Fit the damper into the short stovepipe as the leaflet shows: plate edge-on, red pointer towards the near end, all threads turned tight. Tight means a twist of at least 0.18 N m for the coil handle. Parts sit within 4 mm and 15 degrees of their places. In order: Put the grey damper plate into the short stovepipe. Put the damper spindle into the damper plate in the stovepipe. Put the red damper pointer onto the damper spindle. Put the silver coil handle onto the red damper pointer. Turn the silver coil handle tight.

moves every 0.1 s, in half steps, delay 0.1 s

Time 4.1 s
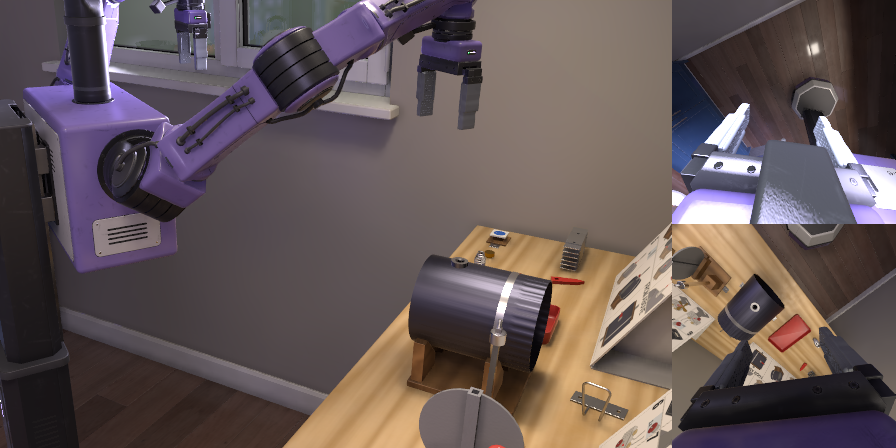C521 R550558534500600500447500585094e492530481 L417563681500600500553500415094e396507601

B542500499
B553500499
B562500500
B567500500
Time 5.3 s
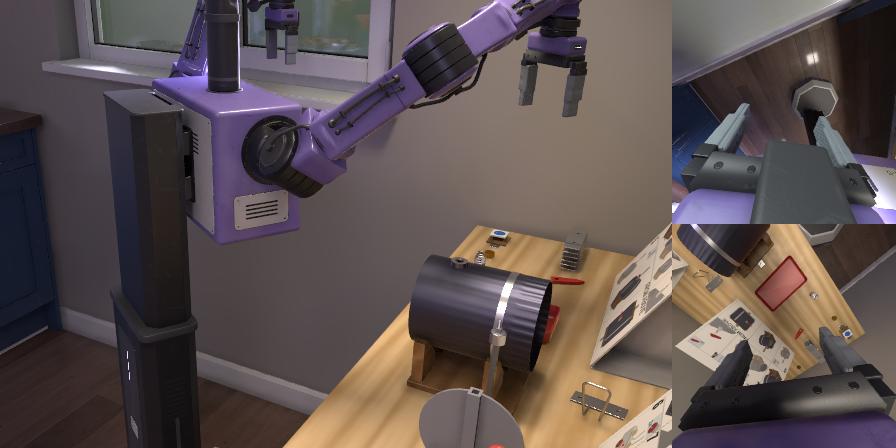C521 R603559566499600500447500585094e543530513 L470563714499600500553500415094e447507633

B500500492
B499500483
B500500473
R504504499 L508502500 B500500464
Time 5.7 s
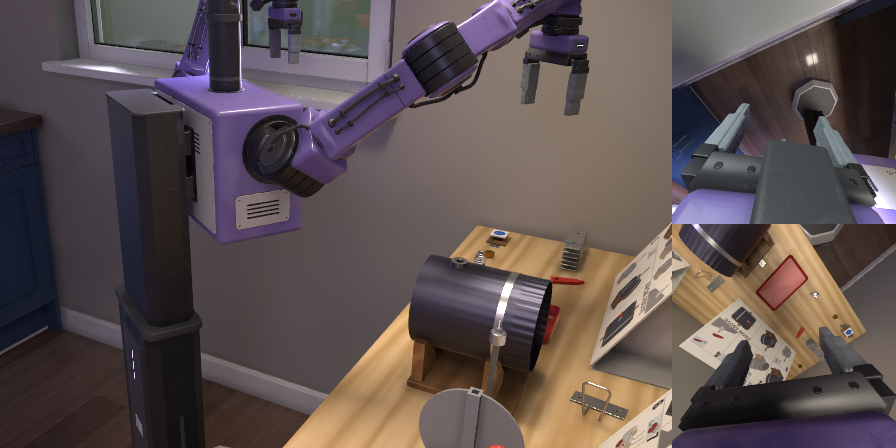C521 R601558561500600500449500586094e541530509 L472563713500600500551500414094e449507633

B500500456
R499500496 B500500448
B500500441
L498498498 B500500434
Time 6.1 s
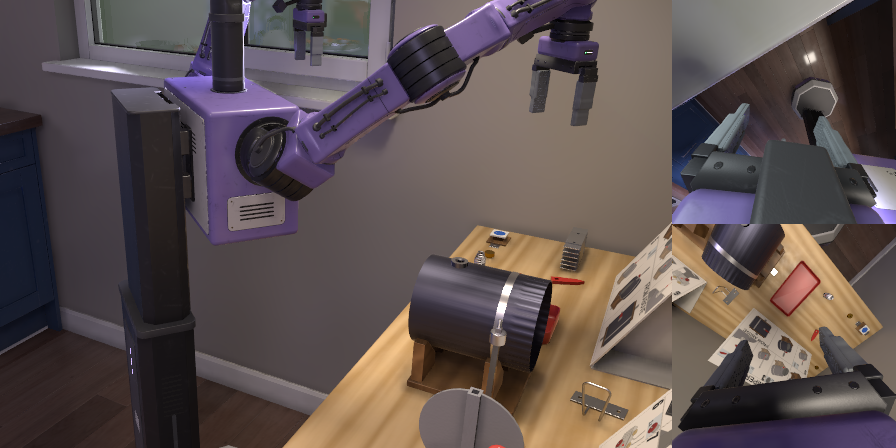C521 R600559545500600500459500591094e534530499 L488563709500600500541500409094e455507632

R500500498 B500500428
L504500499 B500500422
B500500418
R498500498 B500500415
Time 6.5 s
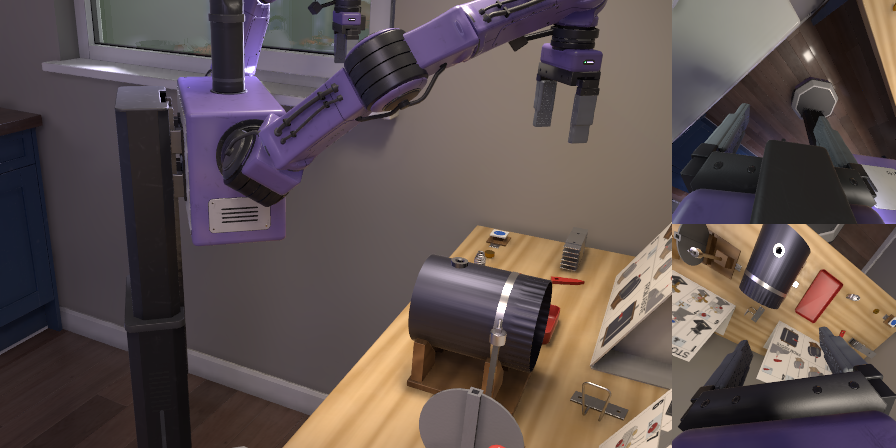C521 R591558514500600500477500597094e518530483 L514563697500600500523500403094e466507628

B500500413
B500500410
R498498500 B500500409
B500500409
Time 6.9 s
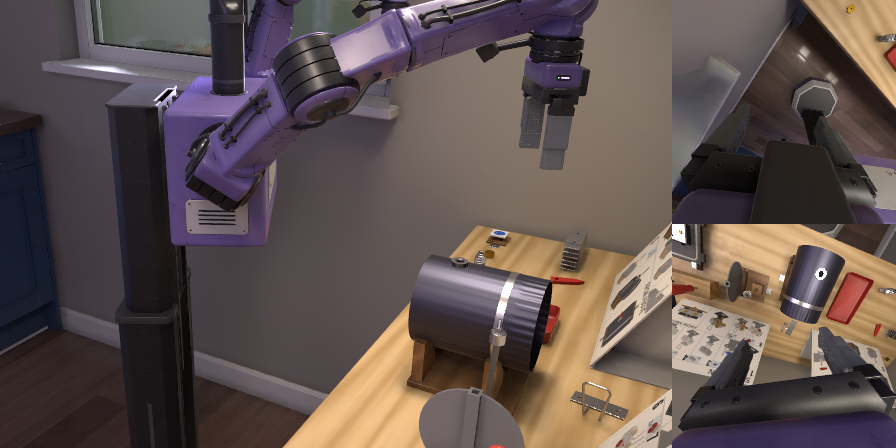C521 R573558480500600500501500600094e494530467 L541563676500600500499500400094e479507621

B500500411
B500500413
B500500416
B500500419
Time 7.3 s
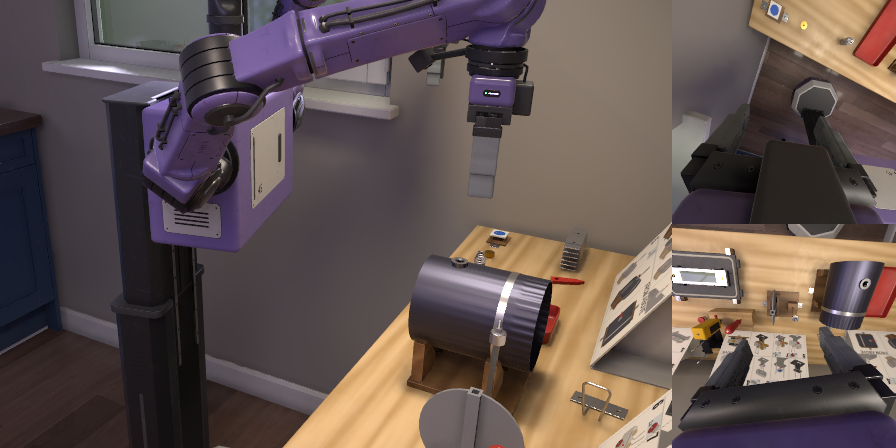C521 R546558451500600500526500597094e466530457 L564563649500600500474500403094e489507610

B500500424
B500500429
R502500502 L500500502 B500500436
B500500443
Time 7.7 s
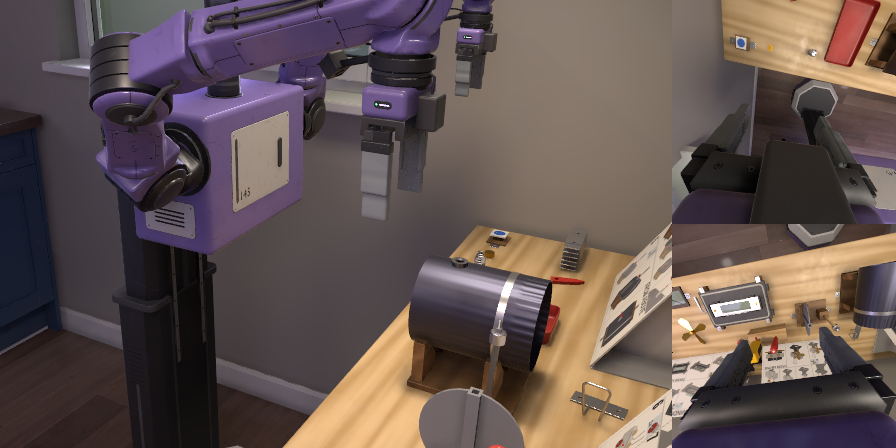C521 R514558430500600500548500588094e436530455 L578563618500600500452500412094e497507597

B500500451
B500500459
L499500504 B500500467
R502500500 B500500476
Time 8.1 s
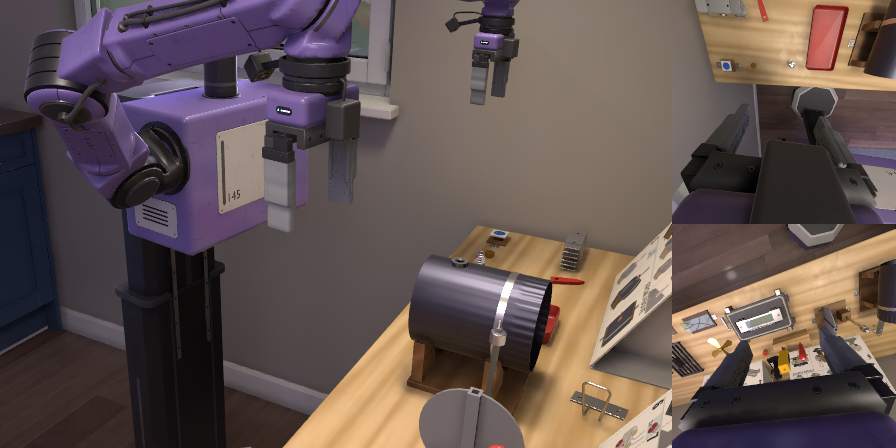C521 R496558422500600500558500582094e425530456 L582563601500600500442500418094e499507591

B500500485
R504500503 L501500504
hold
hold
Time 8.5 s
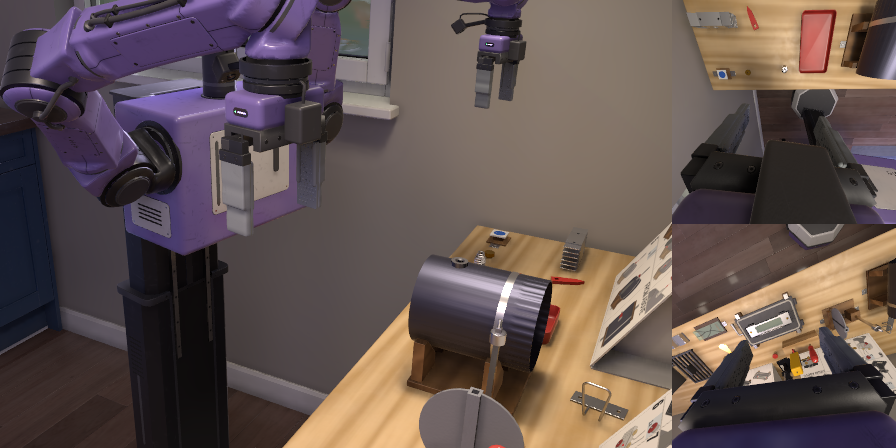C521 R489558420500600500562500579094e419530457 L583563595500600500438500421094e500507589

hold
hold
hold
R506506503498490498460
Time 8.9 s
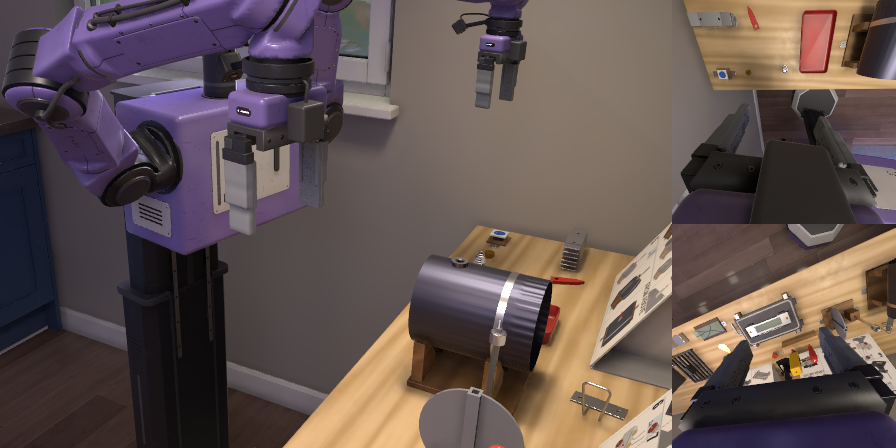C521 R490558420500600500562500579094e419530457 L584563595500600500438500421094e500507589

R515514507497478495460
R530528514494454491460
R543540520490434488484
R554550527487416485500
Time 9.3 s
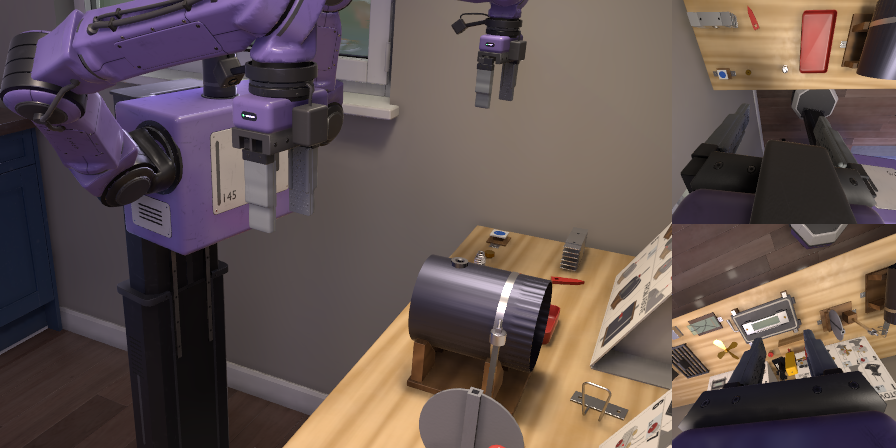C521 R492561421503600498551500586040e418532456 L584563595500600500438500421094e500507589

R561554532483406484500
R566554537481400484500
R569554542476398485500
R569554542474396487500
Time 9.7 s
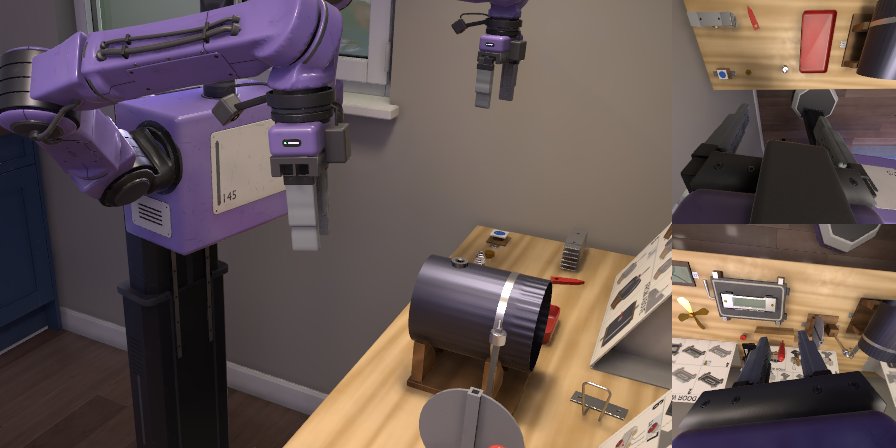C521 R500568425510599494513505599040e417535453 L584563595500600500438500421094e500507589

R571554544470398486500
R571554544468398488500
R571552544465398489500
R569552542463400491500
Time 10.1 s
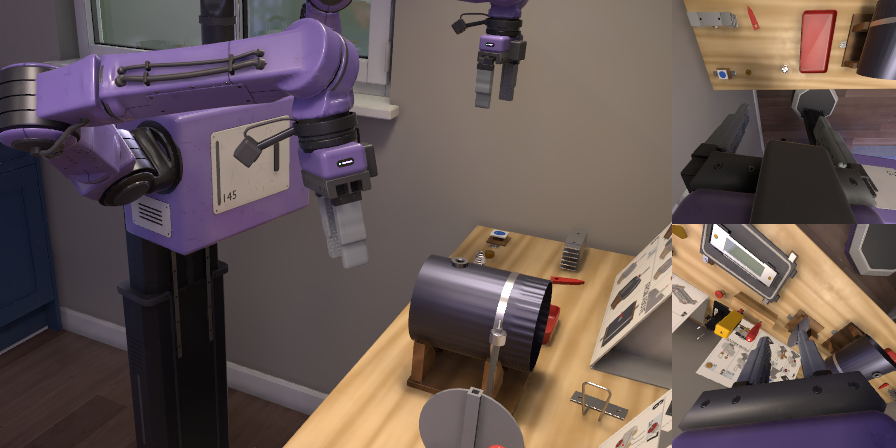C521 R510576431522597488463519591040e417539451 L584563595500600500438500421094e500507589

R569552542459400492500
R570554540456402494500
R568558539452402495500
R568558537450404497500
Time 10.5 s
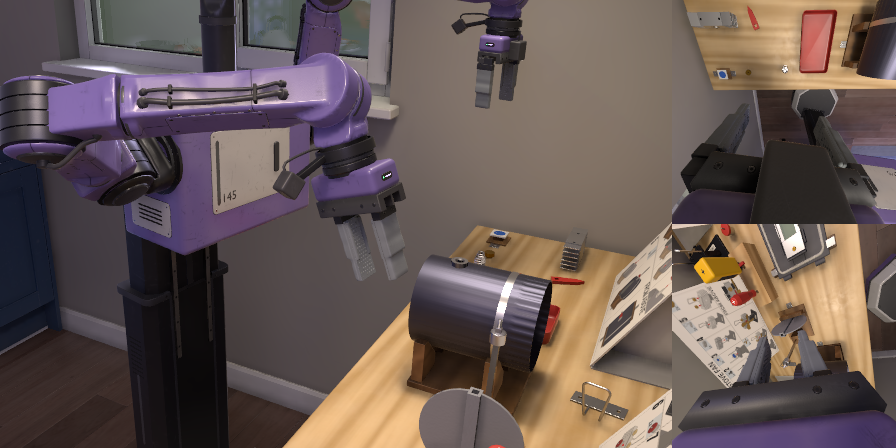C521 R520583437533593483425536556040e419542449 L584563595500600500438500421094e500507589

R567562535447404498500
R565564531445406500500
R562568526443408501500
R559570520438410502500
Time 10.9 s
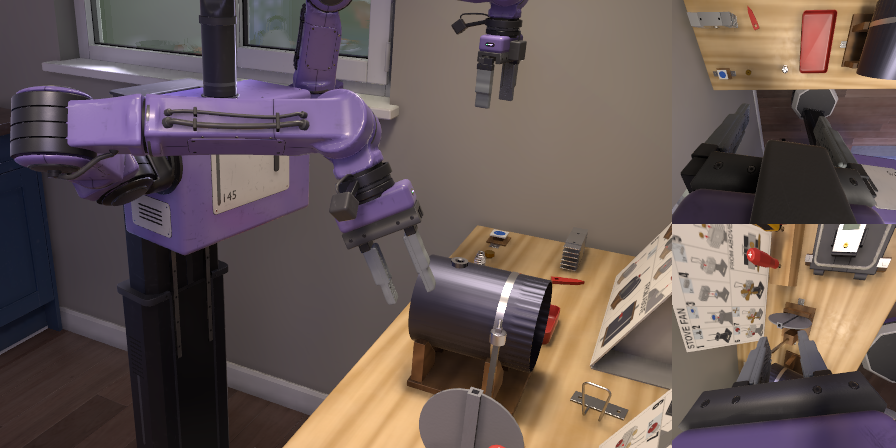C521 R530592442543588478411545504040e423544448 L584563595500600500438500421094e500507589

R558574517436412504500
R555576511434414506500
R552578506432416505500
R547578501432422505500
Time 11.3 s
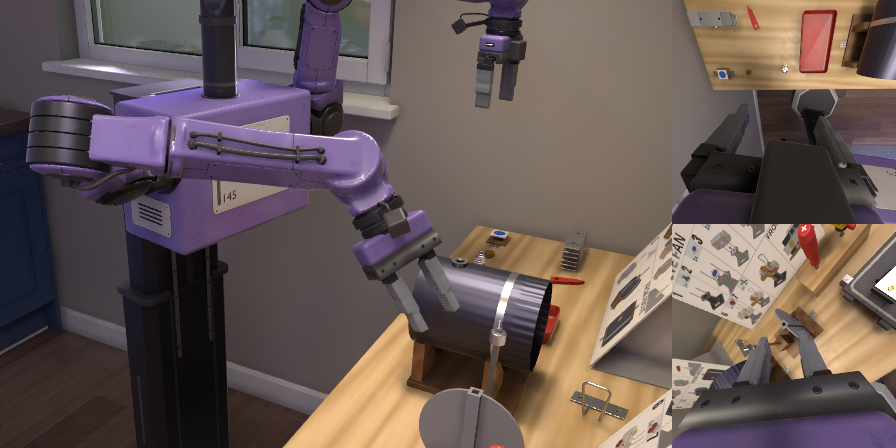C521 R540604445553580473423533445040e430547448 L584563595500600500438500421094e500507589

R539574497436428506500
R529562495446442506500
R521546496458456504500
R513528496473472503500
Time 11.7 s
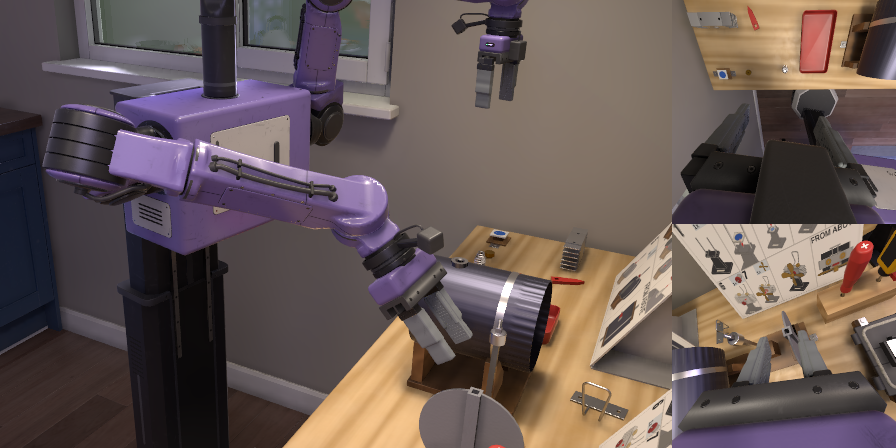C521 R546614445561574470445511417040e433549448 L584563595500600500438500421094e500507589

R507516497
hold
hold
hold
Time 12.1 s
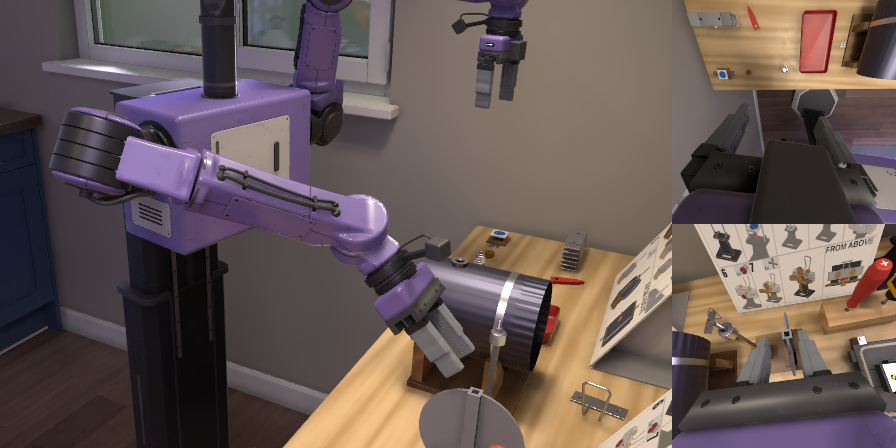C521 R547617445563571469456500410040e435550448 L584563595500600500438500421094e500507589

hold
R505508495
R508520491500502500500
R512544488
R513568486
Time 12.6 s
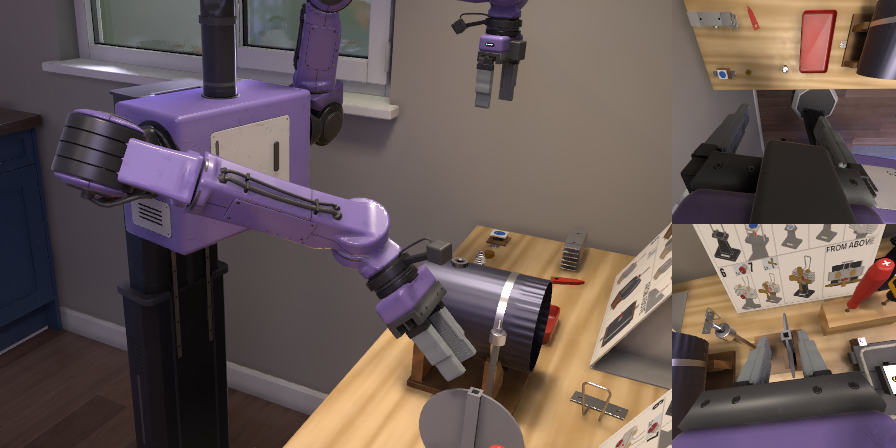C521 R548619444563571469456500410040e435551448 L584563595500600500438500421094e500507589

R510592490
R505604493
R502600498
R500588500
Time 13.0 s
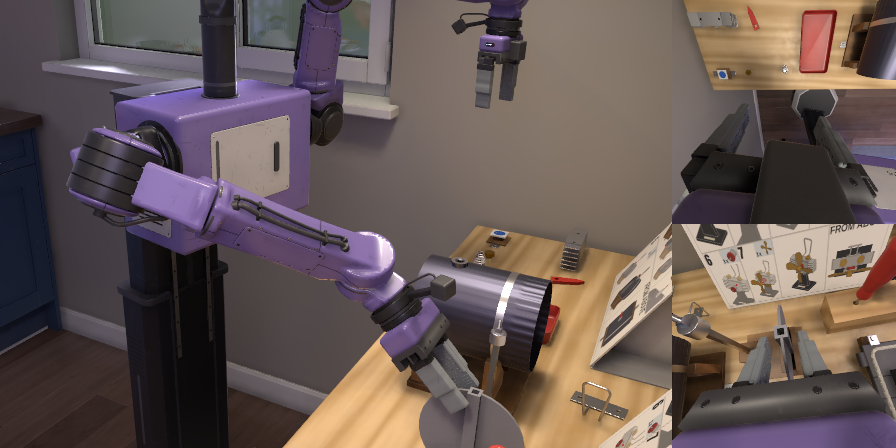C521 R550632442563571468455500411040e439556447 L584563595500600500438500421094e500507589

R500564500
R500542500
R500522500
hold
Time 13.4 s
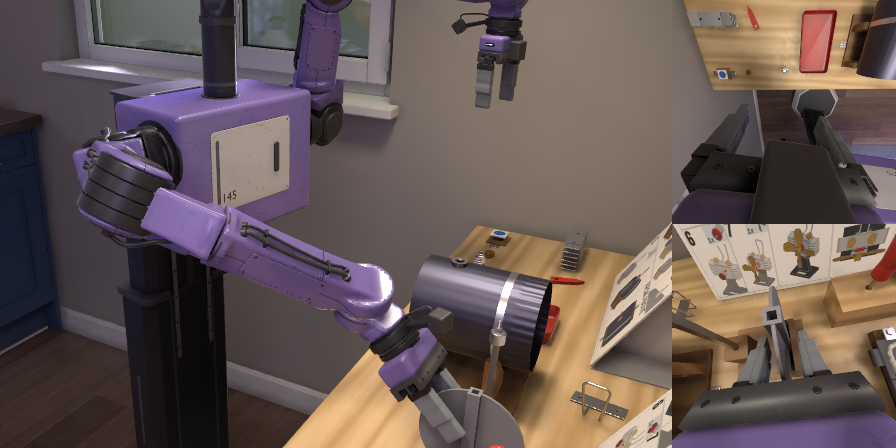C521 R550641442563571468455500411040e442562447 L584563595500600500438500421094e500507589

hold
hold
R500500500500500500461
hold
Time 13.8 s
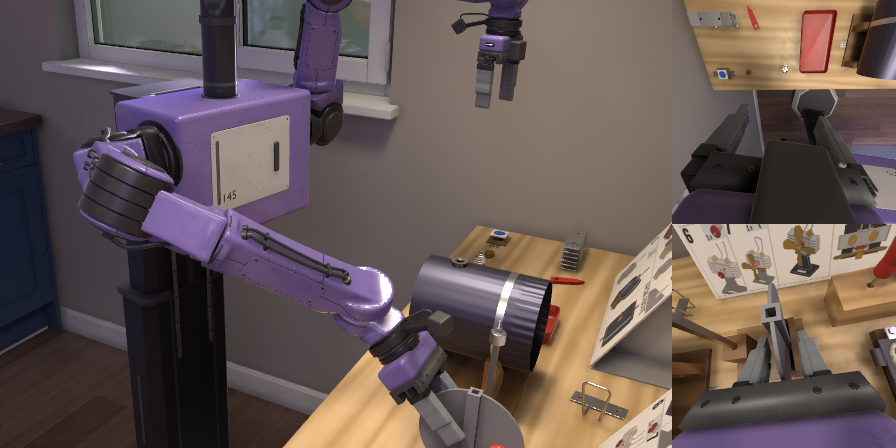C521 R550642442563571468455500411019e442563446 L584563595500600500438500421094e500507589

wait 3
R498496500
R500488500
R500474500
R500456500
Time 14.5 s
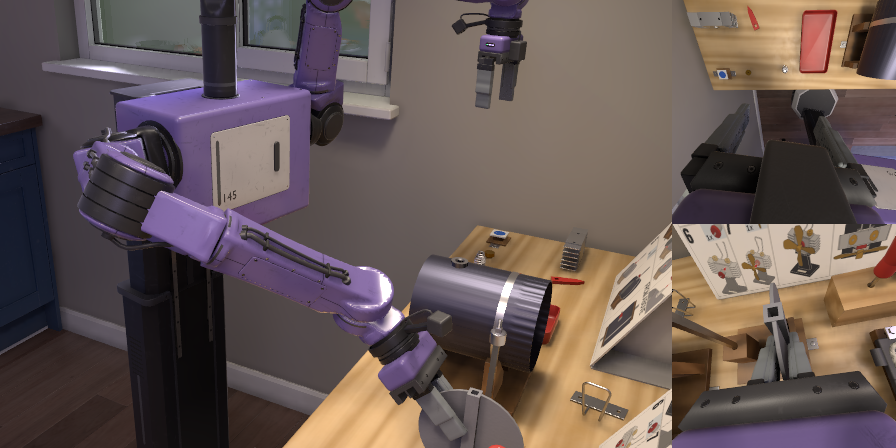C521 R550642442563571469455500411017e442563447 L584563595500600500438500421094e500507589

R500436500
R498426502
R498426502
R498436502
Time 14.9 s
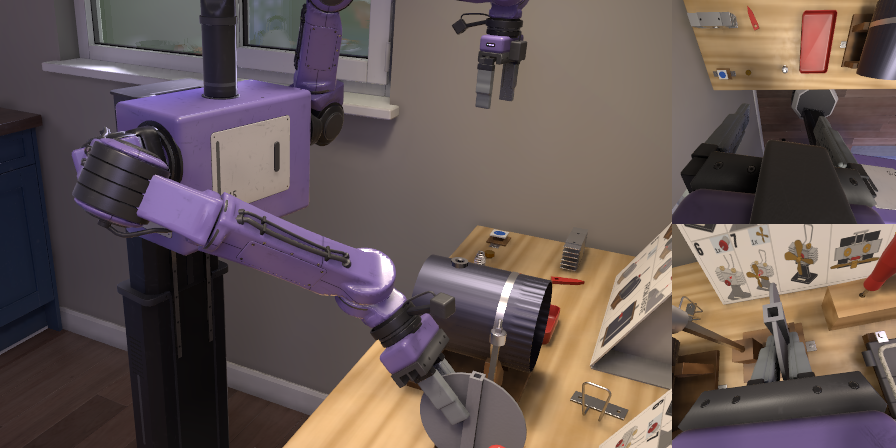C521 R550634442563571469455500411017e441559447 L584563595500600500438500421094e500507589

R500454500
R500470502
hold
hold
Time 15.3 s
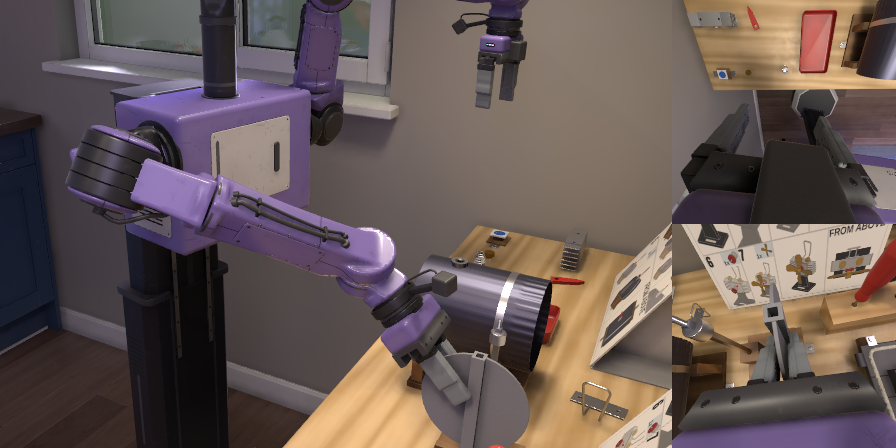C521 R550628442563571469455500411017e439555447 L584563595500600500438500421094e500507589

hold
R498494500498498498500
hold
R498496500
hold
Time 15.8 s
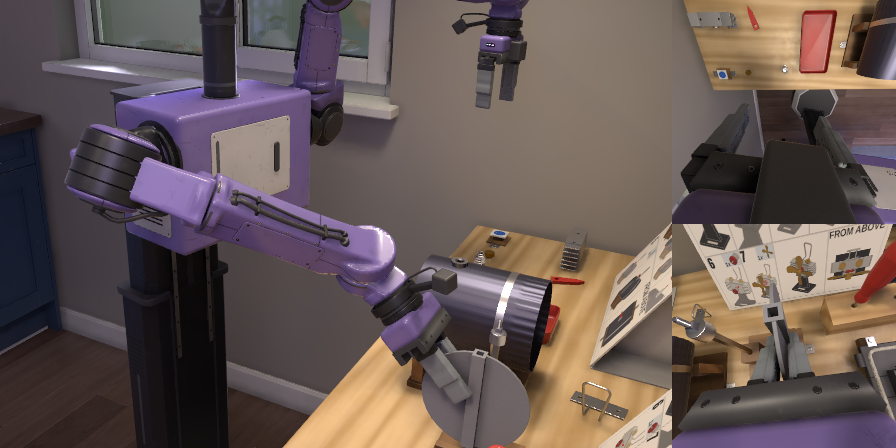C521 R550627442563571469456500410017e439555447 L584563595500600500438500421094e500507589

R498496502
R491494506
R479494512500500500500
R459492523502500502500
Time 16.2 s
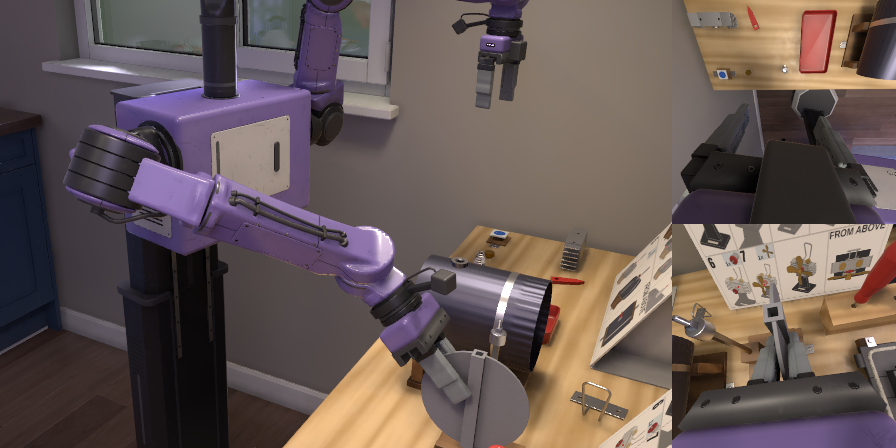C521 R549627442563571469456500410017e438555447 L584563595500600500438500421094e500507589

R440490535503500505500
R426488545503500507500
R421488552505500507500
R418490558504500509500
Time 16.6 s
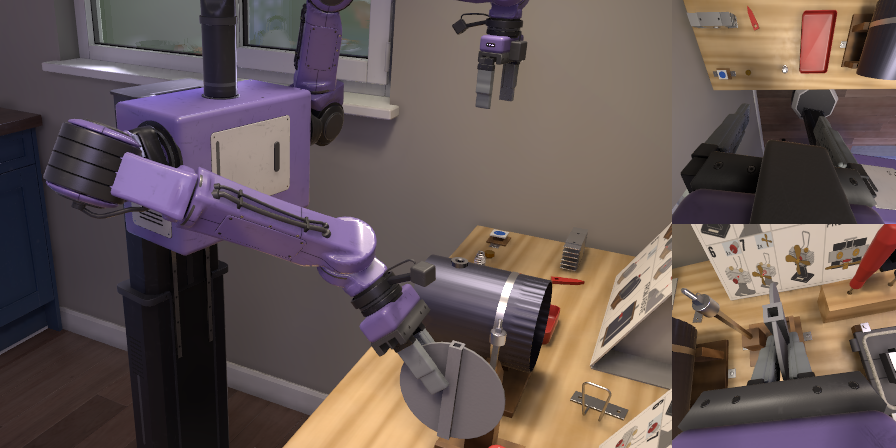C521 R541626447561573470456500410017e433553446 L584563595500600500438500421094e500507589

R419490562504500509500
R420492566504500509500
R423492571504500509500
R427494574504500509500
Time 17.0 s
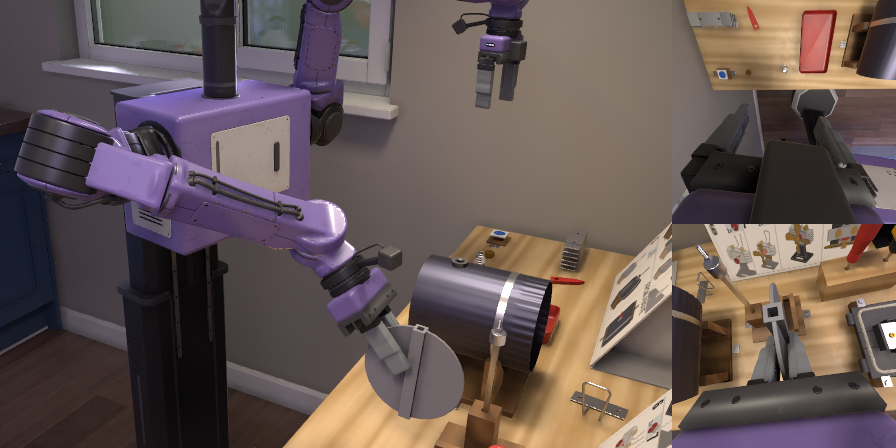C521 R530625456558577472456500410017e426551446 L584563595500600500438500421094e500507589

R432494579504500509500
R438494582504500509500
R443496587504500509500
R448496590504500509500
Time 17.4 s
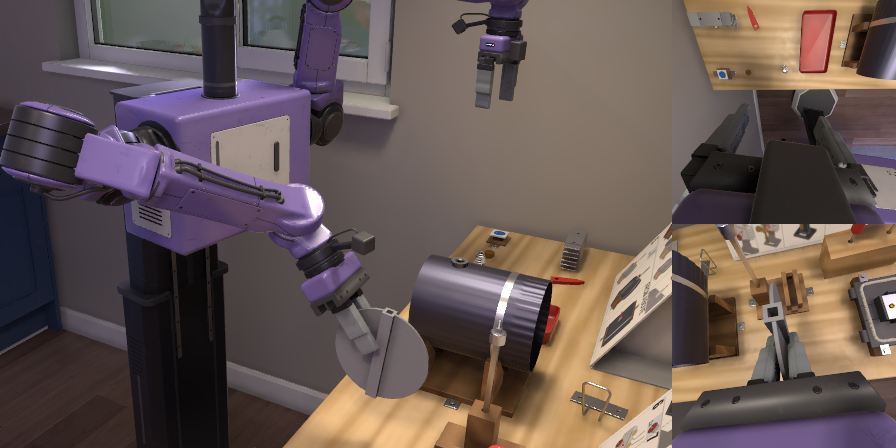C521 R519625468553580474455500410017e421548447 L584563595500600500438500421094e500507589

R453498595504500509500
R463500597504500509500
R471502600504500509500
R481504600504500509500
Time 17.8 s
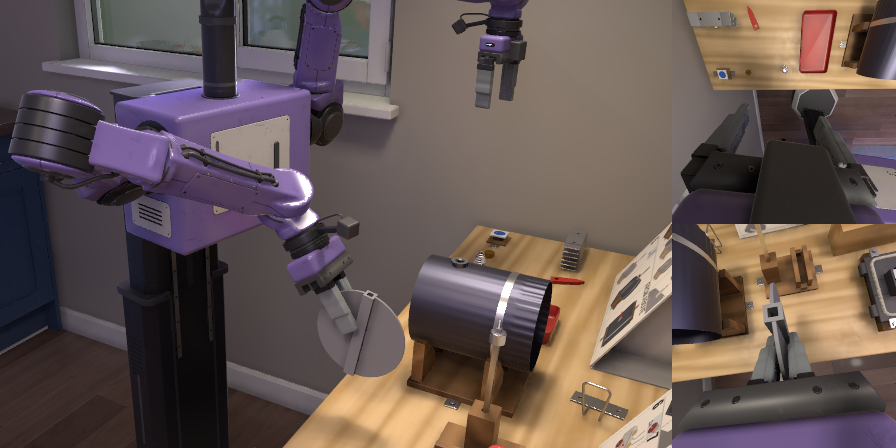C521 R513625480550583475455500411017e423545448 L584563595500600500438500421094e500507589

R489504602504500509500
R497504601504498509500
R503506600504498509500
R513506600504500509500
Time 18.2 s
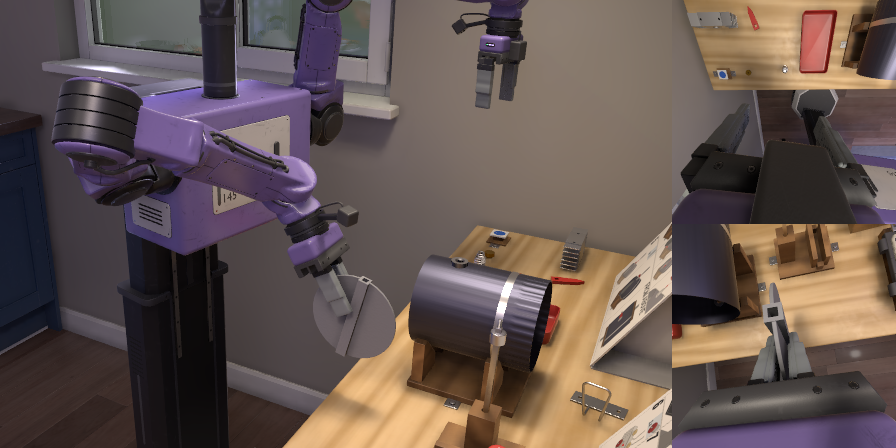C521 R512626495545586477455500411017e434542452 L584563595500600500438500421094e500507589

R522508598504500509500e597492549
R531508595504500509500e596496553
R537508593505500507500e591502554
R544508588505500507500e587508555
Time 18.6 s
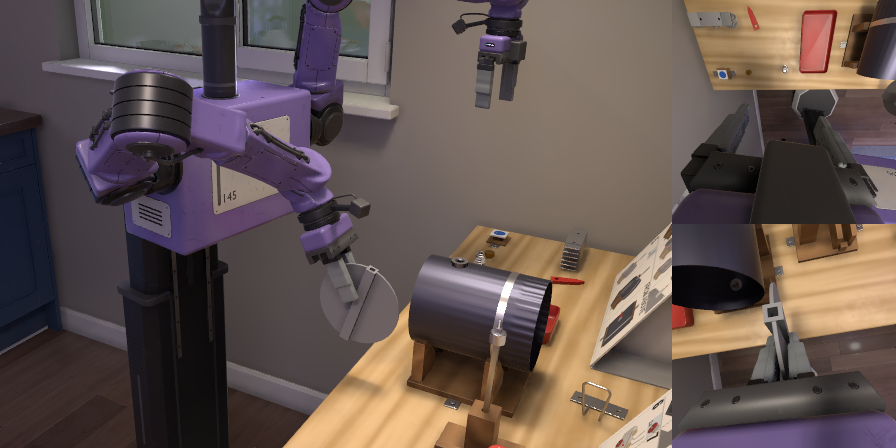C521 R515628509541589479455500411017e449541458 L584563595500600500438500421094e500507589

R551508583505500505500e583514557
R560508570e573516555
R568508552501498496500e562514550
R574504530494498487500
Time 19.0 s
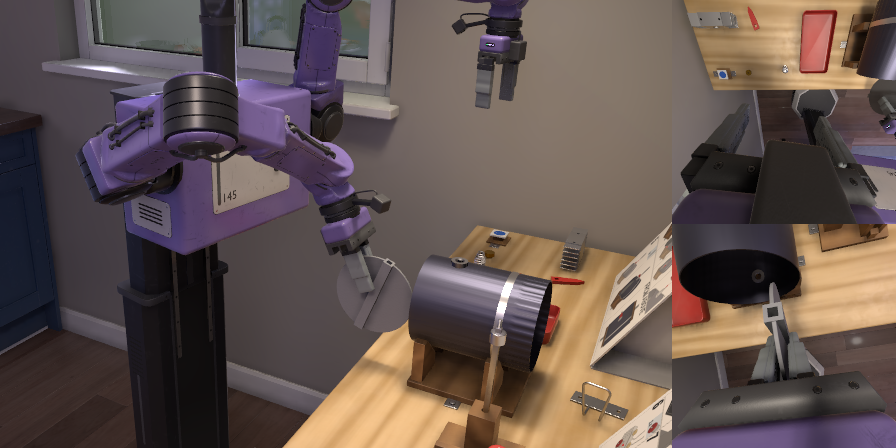C521 R523630521537591481455500411017e462542466 L584563595500600500438500421094e500507589

R575502510492498480500
R565500498490500480500
R550498493491500482500
R532496494
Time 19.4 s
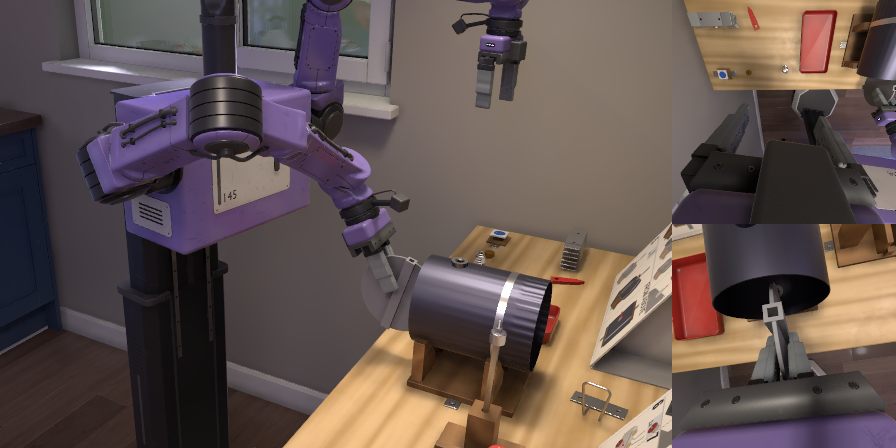C521 R534631524544587478456500410017e468544473 L584563595500600500438500421094e500507589

R515496495
hold
hold
hold
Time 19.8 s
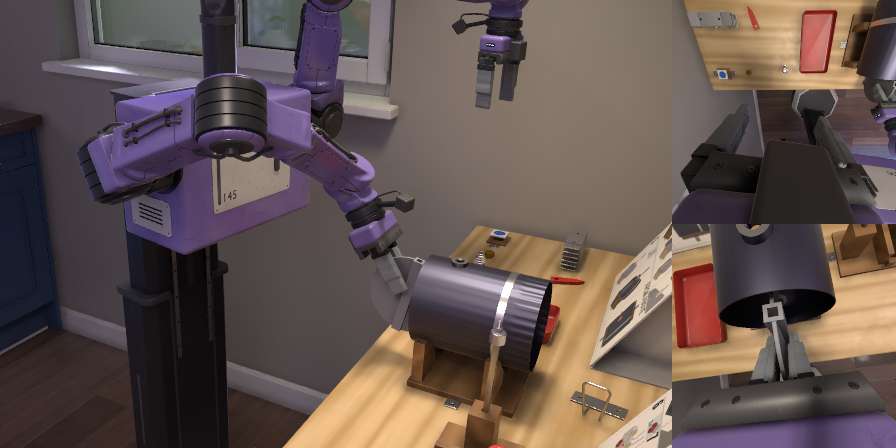C521 R536631523547585477456500410017e470544474 L584563595500600500438500421094e500507589

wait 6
R502494498498500498500
R509494498497502495500
R520494494496502491500
R531496490492502486500
R542496484491502482500
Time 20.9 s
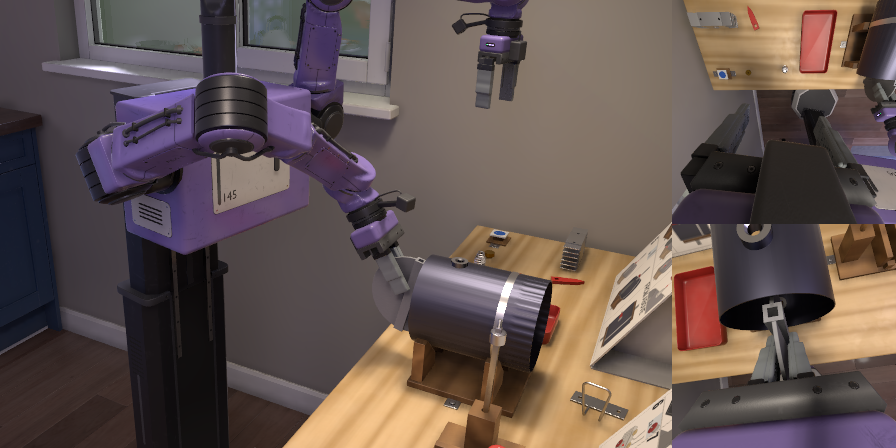C521 R538631522549584476455500411017e470544475 L584563595500600500438500421094e500507589

R549498479490502480500
R554498474488500477500
R554496472488500477500
R552496473490500478500
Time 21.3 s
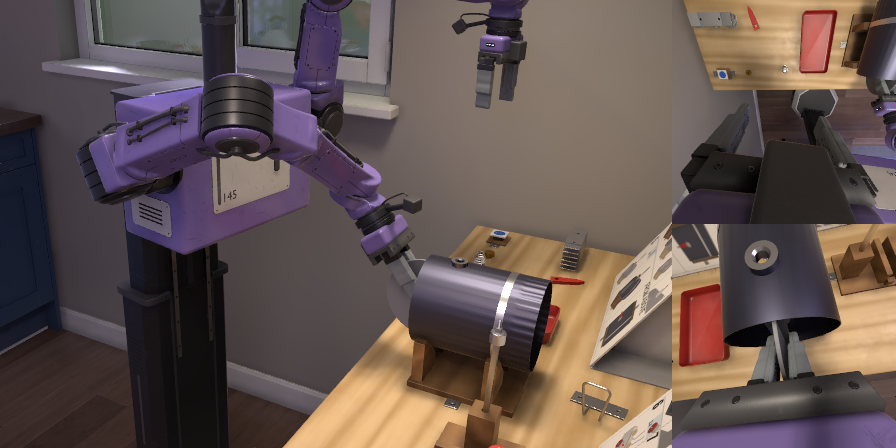C521 R544631519556578471454500411017e472545477 L584563595500600500438500421094e500507589

R548496474491500482500
R541496479494500487500
R532498484
R523498488497500495500
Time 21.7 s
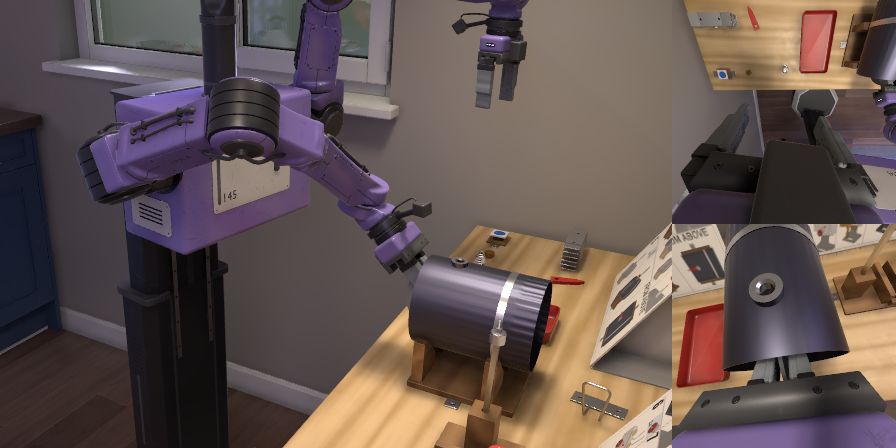C521 R552631515563571468454500411017e474546478 L584563595500600500438500421094e500507589

hold
R507498495
R502500498
R500502500
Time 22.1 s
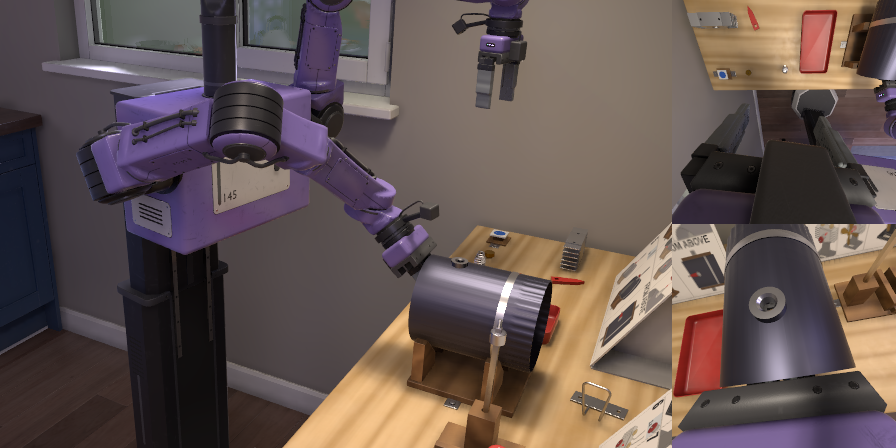C521 R555631514564570467454500411017e474547478 L584563595500600500438500421094e500507589

hold
R498500502
R498502500500500500512
hold
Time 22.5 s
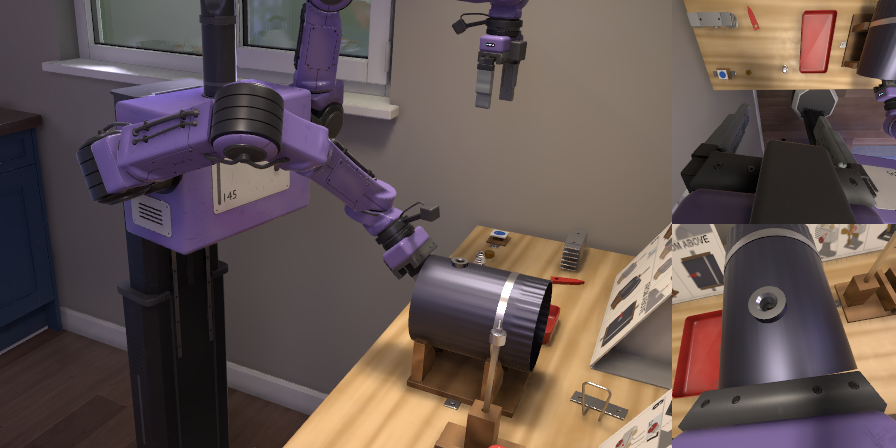C521 R555632514564569467454500411017e475548478 L584563595500600500438500421094e500507589

R498504500
hold
R500502500
hold
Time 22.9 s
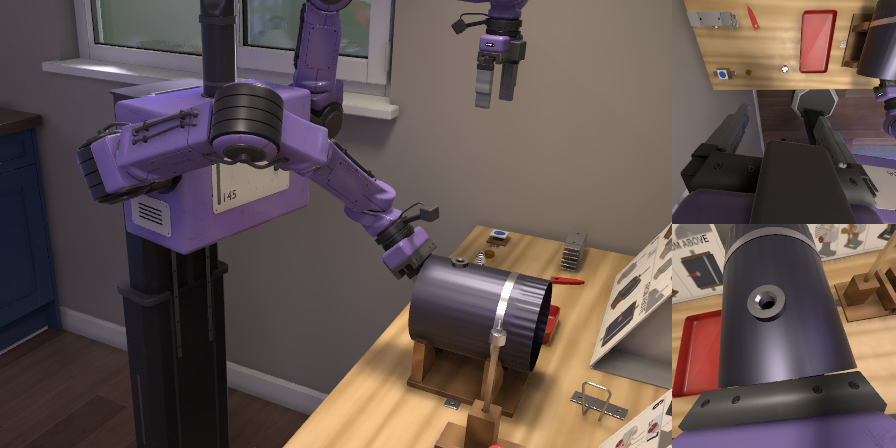C521 R555632514564570467454500411029e475548478 L584563595500600500438500421094e500507589

hold
hold
hold
hold
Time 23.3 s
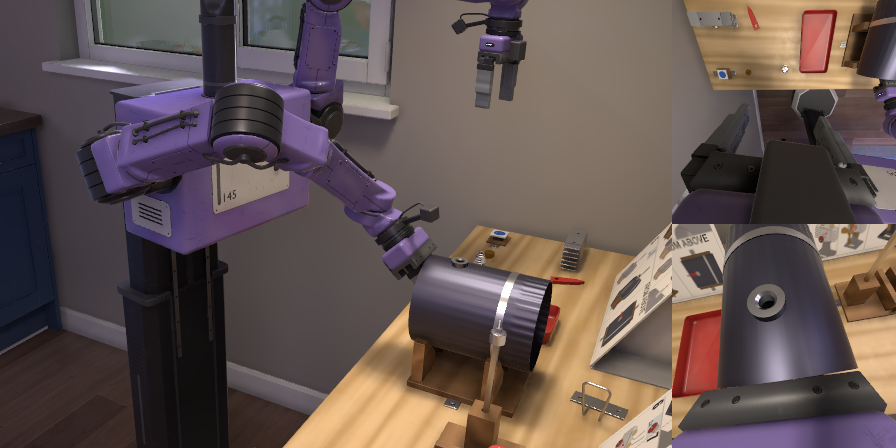C521 R555632514564570467454500411029e475548478 L584563595500600500438500421094e500507589

hold
hold
hold
hold
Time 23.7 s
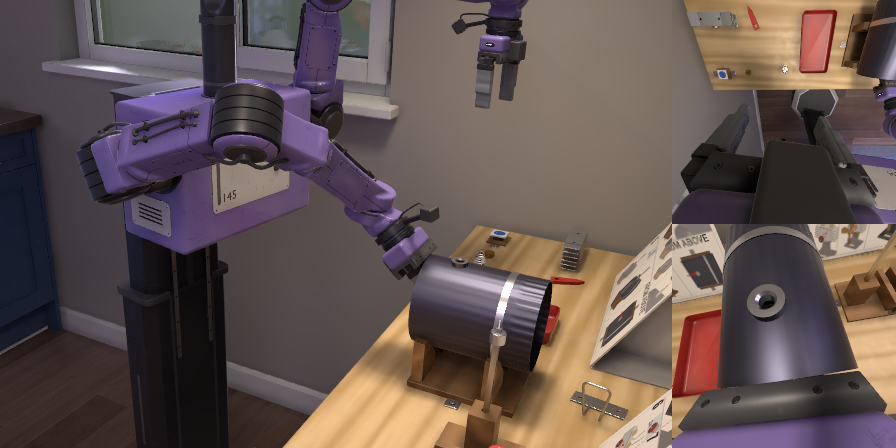C521 R555632514564570467454500411029e475548478 L584563595500600500438500421094e500507589

R487494506
R471486515
R443470530
R419452540502500502518e471448505
